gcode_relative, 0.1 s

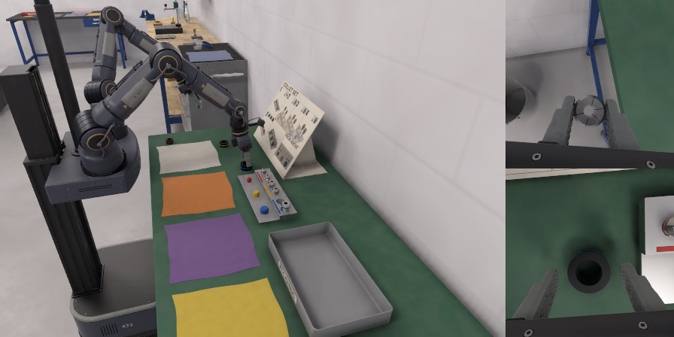R 596 -174 903, 17 -1 -98, -1 -100 0, 68. L 488 333 984, 47 -14 -87, -27 -96 1, 32. Base. Camera 264 -1370 1596, 25 82 -51, 96 -29 0

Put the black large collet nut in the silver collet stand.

T1 G91 G1 X-0.2 Y0.2 Z-5.1
T2 G91 G1 X0.0 Y0.0 Z0.0 A0.0 B0.0 C0.0 S0.0
